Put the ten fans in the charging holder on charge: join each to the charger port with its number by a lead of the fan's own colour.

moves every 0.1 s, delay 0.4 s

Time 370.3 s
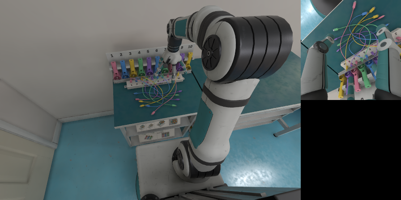C556 R531633392500600500481500598146t500417649i601467639m546564650r452566650l402468640e541534297 E490556

Rt500511500m497496500r503496500
R501498499t500512500m495493500r505493500
Rt500510500m494492500r506492500
R501498499t500507500m494492500r506492500
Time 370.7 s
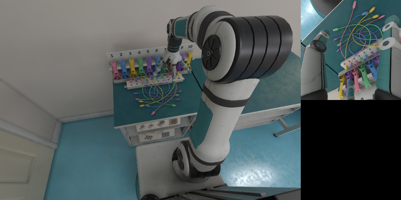C556 R531633392500600500481500598158t500409647i610464632m553572647r447573647l388464630e541534297 E490556

Rt500505500m494492500r506492500
Rt500504500m494491500r506491500
Rt500504500m494491500r506491500
Rt500506500m494491500r506491500
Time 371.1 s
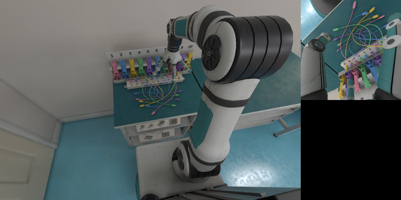C556 R531633392500600500481500598143t500423647i613463629m547565647r453565647l387463629e541534297 E490556

R500500498t500507500m493491500r506491500
R495504488500495500500t500507500m493491500r507491500
R488508475500489500500t500507500m493491500r507491500
R481513461500483500500t500508500m493491500r507491500
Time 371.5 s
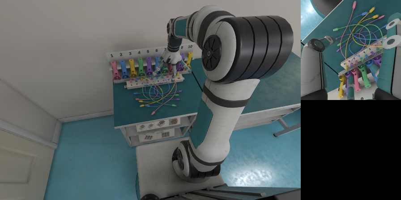C556 R531633392500600500481500598122t500429647i613463629m540555647r460555647l387463629e541534297 E490556

R477517452500478500500t500508499m493491498r507491499
R475521449500475501500t500508499m493490494r507491495
R476524449500475501500t500509500m493490491r507490491
R478532454500478500500t500510501m494491490r506491489
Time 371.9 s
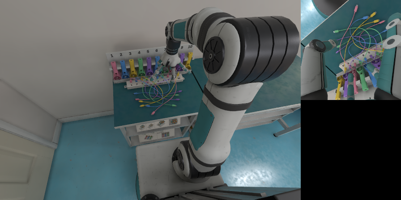C556 R528635387500600500473500596098t500438647i613463629m532544647r468545647l387463629e540533293 E490556

R481540460500481500500t500511497m494492491r506492490
R487549472499488501500t500511493m494492495r506492494
R493554484499495501500t500511489m494492497r506491497
R497546492t500510489m494492499r506492499
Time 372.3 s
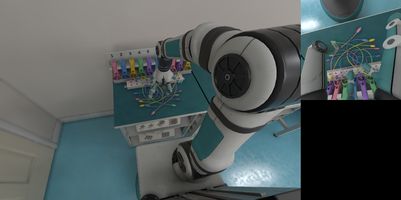C556 R518644366500600501441500581072t500448646i613463629m523532641r476533642l387463629e540530281 E490556

R499532496t500510493m497495500r503496500
R500516497t500509497m497496500r503496500
R501505498t500507499m498497500r502497500
Rt500506500r502497500
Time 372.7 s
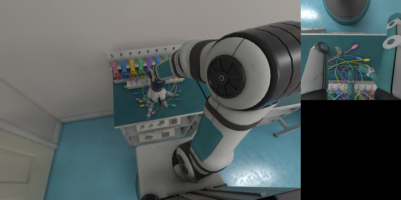C556 R511666353500600500426500568045t500463640i613463629m516522633r484522633l387463629e537531286 E490556

Rt500505500
Rt500501500
Rt500503498i498500502m498497498r502497498l501500501
Rt500501500i500500501m500499500r500499500
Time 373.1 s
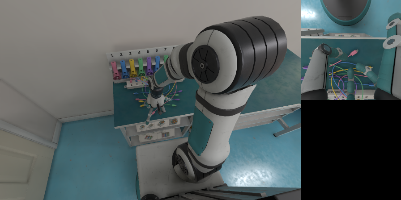C556 R510675352500600500426500568028t500474633i613463629m512516633r488517633l387463629e534533292 E490556

Rt500501499m499499499r500499499
R501500500t500503499i498501501m499498499r501499499l501501501
R499506500500499500500t500502500i500500499m500501500r500501500l500500499
R497513501i503499497l499500499
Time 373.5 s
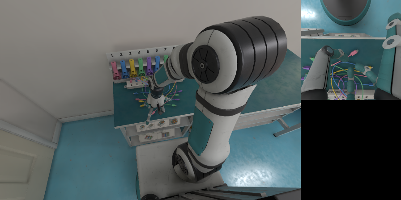C556 R510675352500600500426500568021t500479632i612463629m510514632r490514632l387463629e535533292 E490556

R496521502i504499496m501502501
R495526502r499501501
R496524501i504499497
R499519500
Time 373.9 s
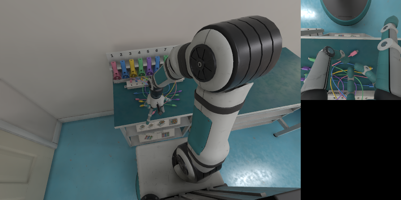C556 R510677352500600500426500567019t500481632i609465633m510514632r490514632l389464630e534533293 E490556

R501513500i503499497
R501509499t500501500m499499500r501499500
R501505499t500505500m497496500r503496500
R501503499
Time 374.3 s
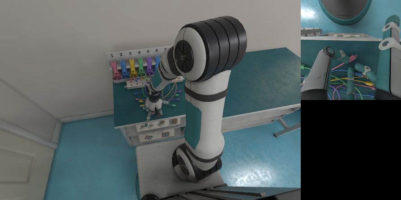C556 R508687353500600500426500567021t500481632i611464631m511515632r489515632l387463629e529537303 E490556

Rt500505500m497496500r503496500
Rt500499501m500500501r501499501
Rt500502499i498500501m499498499r501499499l501500501
Rt500504497i495501505m498497497r502497497l505501504
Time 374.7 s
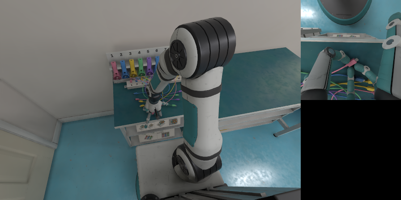C556 R508691353500600500426500567016t500484632i613463629m509513632r491513632l387463629e528539307 E490556

Rt500506497i494502505m497496497r503496497l506502505
Ri494502505l506502505
R502499499t500505497i494502505
R501496499i494502505l506502505
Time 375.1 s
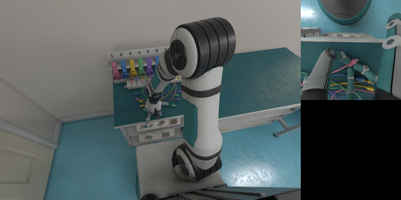C556 R508691353500600500426500567013t500485632i612464630m508512632r492511632l387463629e528539307 E490556

R501491499i494502504l506502505
R501486499i494502504l506502505
R501482499i494502504l506502505
R501482499i493502504l506502504
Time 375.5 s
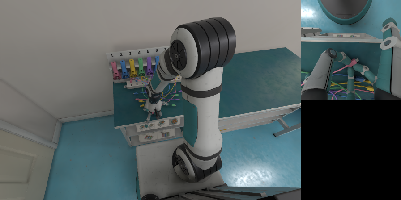C556 R508691353500600500426500567011t500487632i605466635m508512632r492511632l389464631e528539307 E490556

R501488499i493502504l506502504
Rl506502504
Ri495502502l507502504
Rl507502504
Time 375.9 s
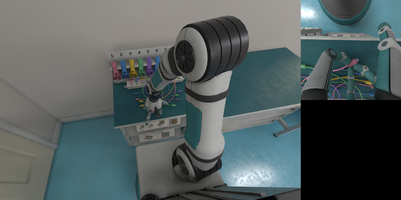C556 R508684353500600500426500567011t500487632i598468641m508512632r492511632l397467637e530537302 E490556

hold
Ri499500501l505502502
hold
hold
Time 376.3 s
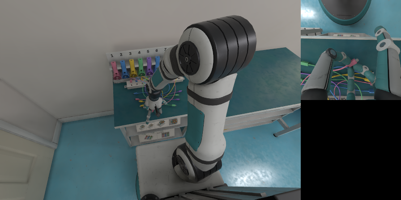C556 R508683353500600500426500567011t500487632i591470644m508512632r492511632l405469642e531536300 E490556

R503485499504496502500t500506496i501500500m497494496r503495496
R504469499509493503500t500510493i502500499m495491493r505492493l498499499
R505457499513491504500t500511491i501500499m494490492r506491492l499499500
R506452501515490504500
R513451510517489503500i499500500l501500501
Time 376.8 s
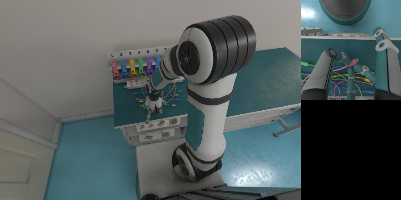C556 R508683353500600500426500567011t500487632i589471645m508512632r492511632l411471645e531536300 E490556

R522455522518488500500
R530464534516489497500
R534474541513490494500
R536481546511490491500
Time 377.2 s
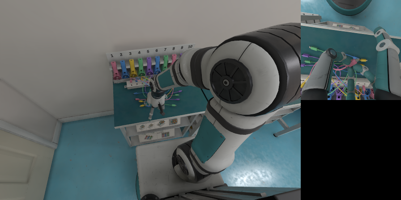C556 R509666354493598518418485555011t500487632i590471645m506512632r492511632l409470644e540530278 E490556

R537485548510490490500
R538487548511490489500
R538488547513489487500
R529491537512491489500
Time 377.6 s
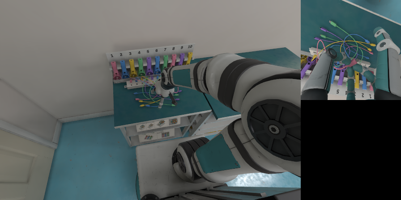C556 R521649368491592539409476535011t500487632i590471645m506512632r492511632l410471645e544530265 E490556

R517496522508495494500
R509498511506497496500
R507498508505498497500m497489492
R507498508504498498500
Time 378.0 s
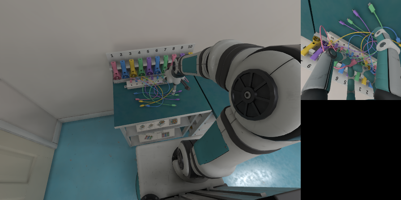C556 R537643389498585553402488517010t500487632i590471645m506512632r492511632l411471645e543530273 E490556

R508498509504498497500
R508498509504498497500
R507498508504498498500
R507498508504498498500t500508494i499501501m499492495r504493495l501501500
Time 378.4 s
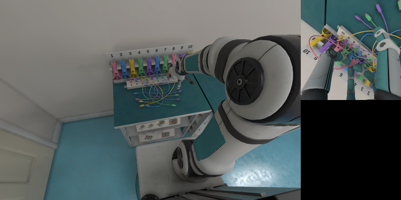C556 R542641396501579561401494509011t500487632i590471645m506512632r492511632l411471645e543530277 E490556

R506498508504497498500
R506498508504497497500
R508498507504498497500
R508499507504499497500
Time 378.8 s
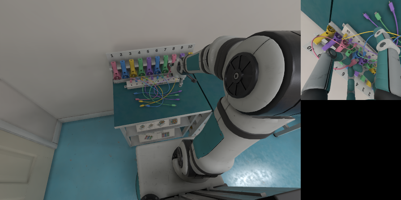C556 R545641400502575566400497506011t500487632i590471645m506512632r492511632l411471645e543530279 E490556

R506499506504499498500
R503499505504498499500
R502499505504498499500
R503499506504498498500
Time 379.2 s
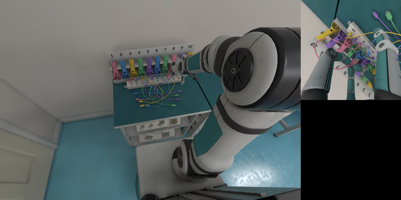C556 R547640404502571570400502502011t500487632i589472646m507512632r492511632l412472645e544530282 E490556

R504499506504498498500
R504499505504498498500
R503499505505498498500
R503499505505498498500
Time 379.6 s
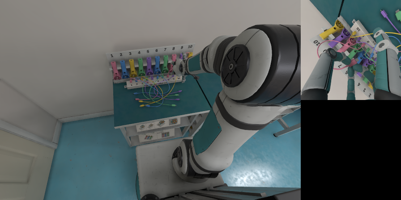C556 R549640407502567574400504499011t500487632i589472646m507512632r492511632l412472645e544531284 E490556

R504499505504498498500
R504498506504498498500
R504498506504498499500
R504499505504498499500
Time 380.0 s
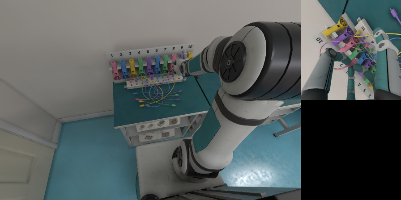C556 R550639410502562578400507497011t500487632i589472646m507512632r492511632l412472645e544531286 E490556

R503499505504498498500i500499500m500491495r503493495
R503499505504499498500
R504499509506497499500
R504500517512492503500
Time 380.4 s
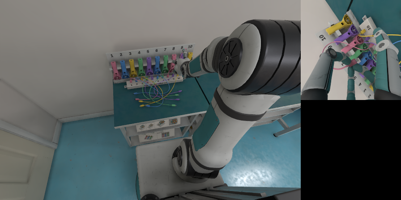C556 R551639413501557582401510494011t500487632i589472646m507512632r492511632l412472645e545532289 E490556

R503500523517488506500
R502501525518486508500t500509493m499490494r503492494
R499502526520485510500t500510492m498490493r504491493
R496503527521483512500t500512491m497489492r504490492
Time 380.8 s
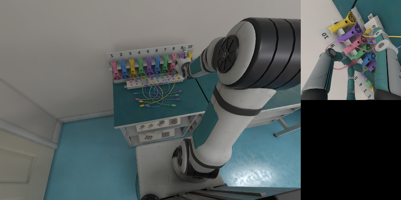C556 R552639416499551586401513491011t500486632i589471646m507511632r493511632l412472645e546533293 E490556

R495504527518486511500
R495504526510492507500
R496502520504497503500
hold
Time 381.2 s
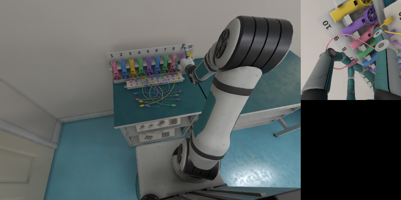C556 R552638428477526594404507474011t500486632i589471646m507511632r493511632l412472645e553540310 E490556

R499498501
R500498499
hold
hold
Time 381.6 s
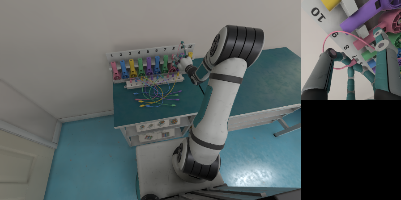C556 R549640439462507592408502462011t500486632i589471646m507511632r492511632l412472645e558551325 E490556

R499500508500502500500
R497501517499504499500
R495502522
R495500522500502500500
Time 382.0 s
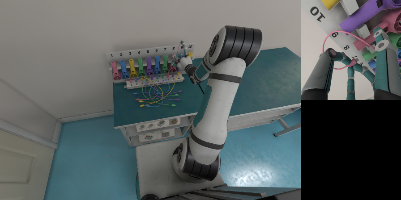C556 R549640439462506592408502462011t500486632i589471646m507511632r492511632l412472645e558552326 E490556

R497501518
R497501513
R498501508
R500501504
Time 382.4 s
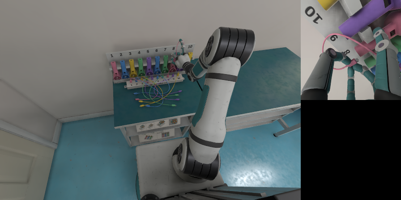C556 R548641447465508594406502465011t500486632i589471645m507511632r492511632l412472645e557553328 E490556

R500501502
R500501502m499488493r505491493
R500502501
R500502499
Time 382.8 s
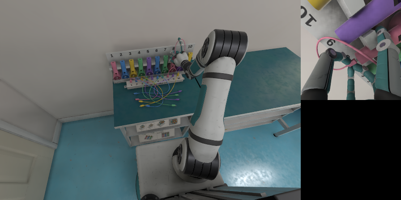C556 R547642452466508594406502466011t500486632i592470644m507511632r492511632l412472645e555557332 E490556

hold
hold
Rt500513490m499487492r506490492
R500504499t499513489r506490491
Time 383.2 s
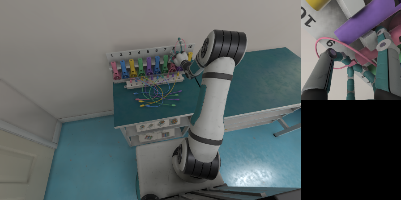C556 R547642453467508594406502466010t500486632i593471644m506512632r492511632l412472645e555557333 E490556

R500505499
R500506498
R500506498
R500507498
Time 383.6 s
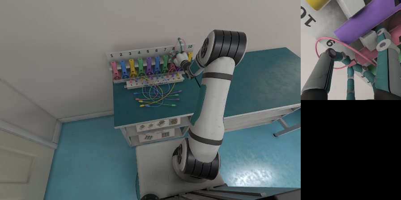C556 R546642453467507594406502466010t500486632i593470644m506511632r492511633l412472645e555557333 E490556

hold
R500507498
R500508498
Rt499514488i497501501r508490490
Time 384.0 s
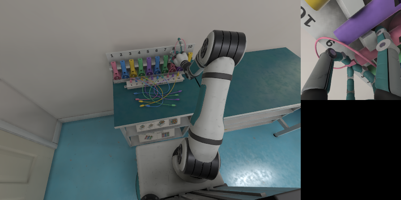C556 R546642453467507594406502466010t500486632i592470644m506511632r491510633l412472645e556557333 E490556

hold
hold
hold
hold
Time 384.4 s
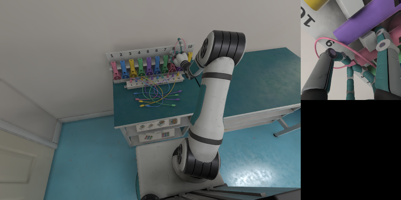C556 R546643453466507594406502466010t500486632i592470644m505511632r491510633l412472645e556558333 E490556

Rt499514488m501486492r509490490
hold
hold
R501508497
hold
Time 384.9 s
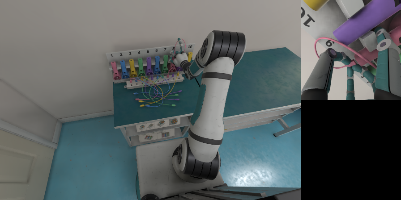C556 R546643453466507594406502466010t500486632i590471644m505511632r491510633l412472645e556558333 E490556

hold
R500502497t499514489m502486493
R500498497498499500500t499513489m503487493r508490490
R501496498
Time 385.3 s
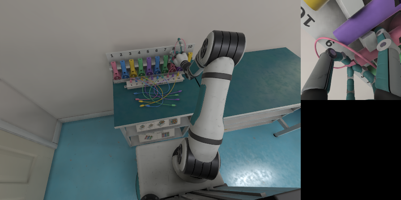C556 R546643453466506594406502466010t500486632i590471644m505511632r491510633l412472645e556558333 E490556

R501495498
R501495498t499513489r505490491
R501495499t499511491m498490493r503490492
hold
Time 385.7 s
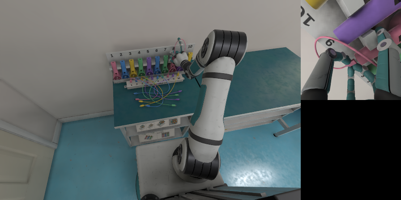C556 R546642453466508594406501465010t500486632i591471644m507511633r493511633l412472645e556557332 E490556

hold
Rt499511492m495491493r501489493
hold
hold
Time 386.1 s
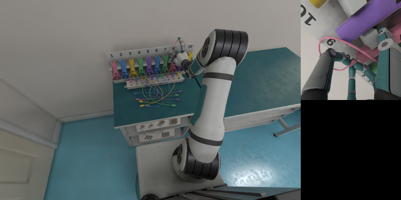C556 R546641452466508594406501465010t500487631i594471642m511509632r496512632l412472645e556556331 E490556

R500498498499497502500
R500500497498495504500
R500501498498496502500
R499502499t499511492m494492492r500489493
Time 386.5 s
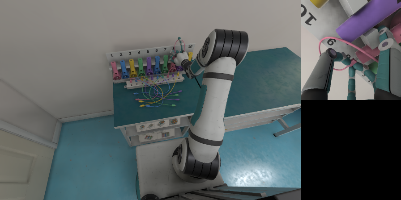C556 R546641452466508594406501465010t500487631i595471642m510509633r495512632l412472645e556556331 E490556

R500502498500495500500
R501502497500492500500
R502501496500494500500
R500500496500499500500
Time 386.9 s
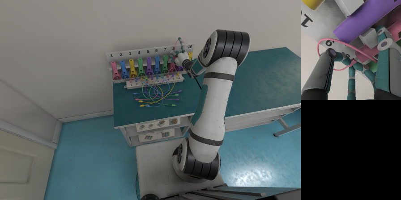C556 R546641452461508592408497461010t500487631i593470643m510509633r495512632l412472645e557557332 E490556

R500500498500509500500
R500500499500515500500
R499500499500511500500
R500500501
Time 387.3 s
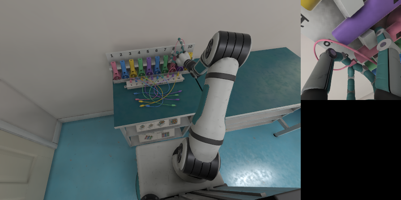C556 R546642451454508588411497454010t500487631i590471644m508510632r493511632l412472645e559558332 E490556

R501500502500497500500
R501500502500493500500
R501500499500494500500
R500499497
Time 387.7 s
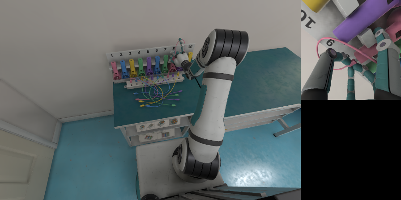C556 R547642451467508594405497468010t500487631i589471645m507510632r493511632l412472645e556556331 E490556

hold
hold
R500500499
hold
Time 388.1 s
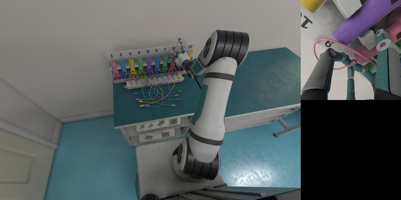C556 R547642452461508592408497461010t500487631i589471645m507511632r492511632l412472645e557557332 E490556

Rm497489492r504489492
R500502498t500512491m496488491r505489491
R500504498
R500505498
R499506498
hold
R499506497
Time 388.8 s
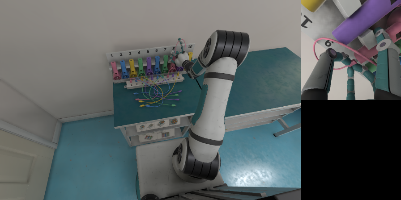C556 R547642452461508592408497461009t500487631i589471645m507511632r492510632l412472645e557557332 E490556

R499507497
hold
hold
hold
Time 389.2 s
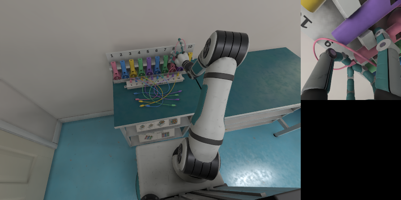C556 R546642452461508592408497461009t500487631i589471645m506510632r491510632l412472645e557558333 E490556

hold
hold
Rt499512491m498488491r507489490
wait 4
R499502498498500501500t499511492m499489492
R500497498498501502500
R500496498
R499495498t499510493r505490491
R499494498
